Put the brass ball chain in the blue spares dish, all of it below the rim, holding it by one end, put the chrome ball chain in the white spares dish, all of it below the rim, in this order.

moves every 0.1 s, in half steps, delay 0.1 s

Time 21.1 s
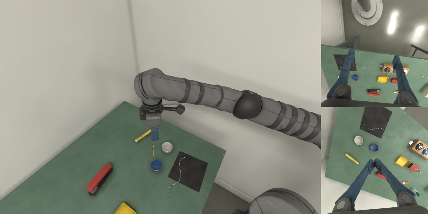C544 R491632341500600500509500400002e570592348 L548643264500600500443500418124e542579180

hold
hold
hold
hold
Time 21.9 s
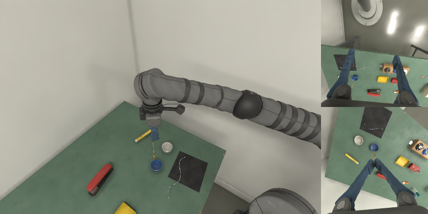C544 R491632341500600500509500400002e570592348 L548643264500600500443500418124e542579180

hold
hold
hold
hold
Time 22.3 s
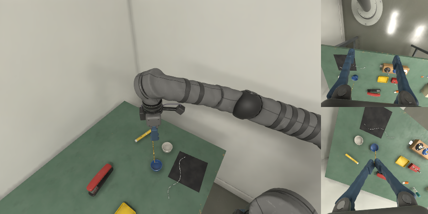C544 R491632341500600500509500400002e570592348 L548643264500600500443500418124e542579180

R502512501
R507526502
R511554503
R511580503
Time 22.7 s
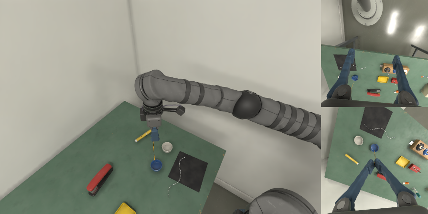C544 R492635342500600500509500400002e571595350 L548643264500600500443500418124e542579180

R509598501
R505606503
R502610501
R502610499
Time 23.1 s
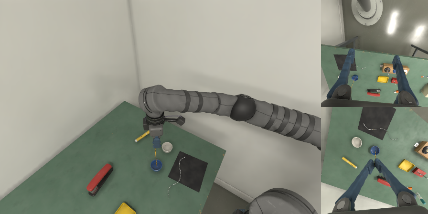C544 R493648342500600500509500400002e572603354 L548643264500600500443500418124e542579180

R500612500
R500610500
R500610500
R500610500
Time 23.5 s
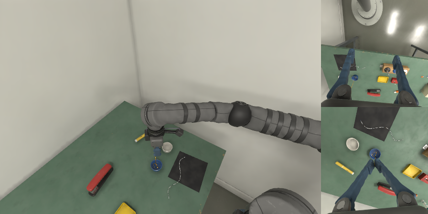C544 R493665342501600500509500400002e573613356 L548643264500600500443500418124e542579180

R498610499
R493608498
R491598497
R491582499
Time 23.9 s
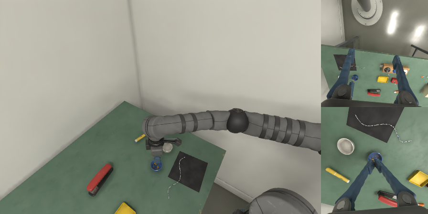C544 R492684342501600500509500400002e574624354 L548643264500600500443500418124e542579180

R493560498
R496540499
R498524499
hold
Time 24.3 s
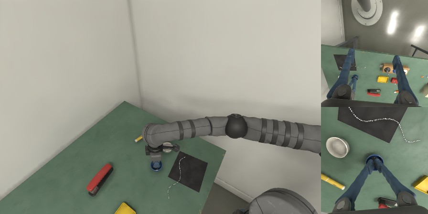C544 R491691341501600500509500400002e574627352 L548643264500600500443500418124e542579180

hold
hold
hold
R500500500500500500507
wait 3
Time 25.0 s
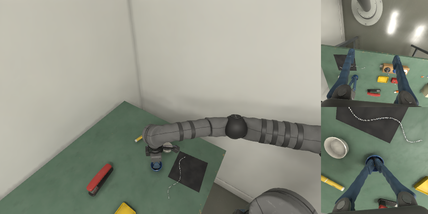C544 R491693341500600500509500400002e574628352 L548643264500600500443500418124e542579180

hold
hold
R500496500
R500484500
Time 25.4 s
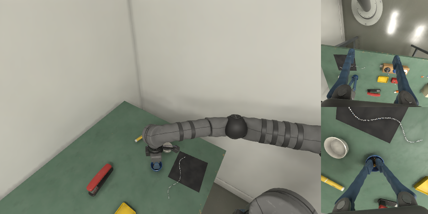C544 R491693341500600500509500400009e574628352 L548643264500600500443500418124e542579180

R502466501500502500500
R512440505500510500500
R524424509500518500540
R540436513500530500540
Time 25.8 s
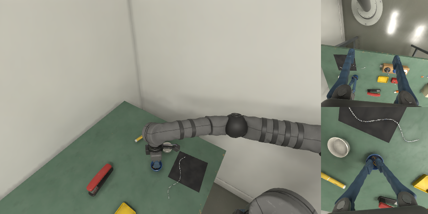C544 R492687342500600500507500400009e575625355 L548643264500600500443500418124e542579180

R553460517500540500540
R564486518500548500540
R568498519499550498540
R569504521499552498540
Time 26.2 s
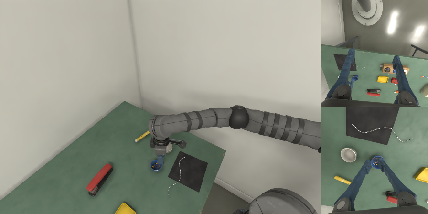C544 R500680344499600501486500401046e582624366 L548643264500600500443500418124e542579180

R569504521498552499537
R569506521498552499500
R571506520498552499500
R570506518499552498500
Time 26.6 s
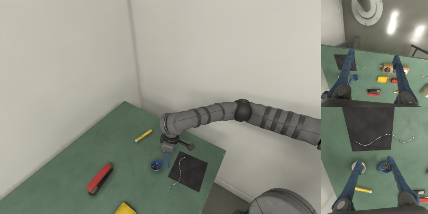C544 R509681347499600500463500407085e588624374 L548643264500600500443500418124e542579180

R568508519499550498500e552500547
R560522517499544498500
R546538515499536498500
R530546510
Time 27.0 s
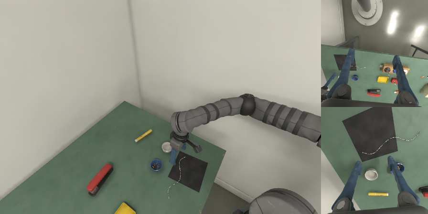C544 R520683350499600501437500422086e598625383 L548643264500600500443500418124e542579180

R516542505498512499500
R507528502
R502514501
hold
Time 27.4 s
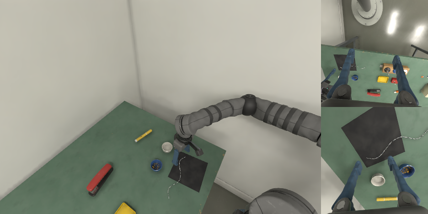C544 R523688351500600500432500427086e600627383 L548643264500600500443500418124e542579180

hold
hold
R499514496500500500483
R500526494500498500500
R500532494
